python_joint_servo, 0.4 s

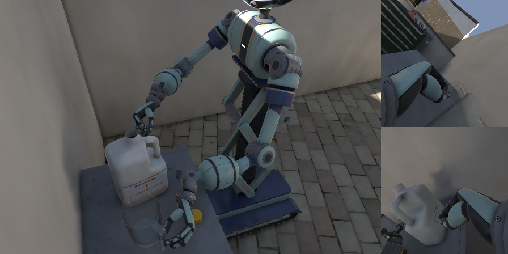R joints 48 11 -57 87 35 -31 87, 608 171 131, -1 94 -35, 100 2 1, 0, tips 14 39 124, 21 48 125, 4 49 125, -12 51 122. L joints 23 26 2 75 -54 -56 160, 646 615 92, 90 43 -11, 43 -90 0, 4, tips 15 -38 124, 19 -57 125, 5 -57 124, -12 -56 118. Torso joints 456. Camera 694 1029 902, -22 -71 -67, -95 31 -1
right.servo_j([0.836, 0.187, -0.995, 1.517, 0.615, -0.542, 1.518])
right.gripper.move(0.000)
right.move_thumb(0.014, 0.039, 0.124)
right.move_index(0.021, 0.048, 0.125)
right.move_middle(0.004, 0.049, 0.125)
right.move_ring(-0.012, 0.051, 0.122)
left.servo_j([0.405, 0.453, 0.031, 1.317, -0.935, -0.985, 2.801])
left.gripper.move(0.004)
left.move_thumb(0.015, -0.038, 0.124)
left.move_index(0.019, -0.057, 0.125)
left.move_middle(0.005, -0.057, 0.124)
left.move_ring(-0.012, -0.056, 0.118)
torso.move(0.456)

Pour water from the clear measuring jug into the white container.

right.servo_j([0.836, 0.188, -0.995, 1.518, 0.615, -0.542, 1.518])
right.move_thumb(0.014, 0.042, 0.123)
right.move_index(0.022, 0.050, 0.125)
right.move_middle(0.004, 0.049, 0.124)
right.move_ring(-0.012, 0.052, 0.122)
left.servo_j([0.405, 0.453, 0.028, 1.313, -0.941, -0.984, 2.805])
left.gripper.move(0.000)
left.move_thumb(0.024, -0.067, 0.110)
left.move_index(0.019, -0.043, 0.119)
left.move_middle(0.005, -0.050, 0.121)
left.move_ring(-0.011, -0.054, 0.117)
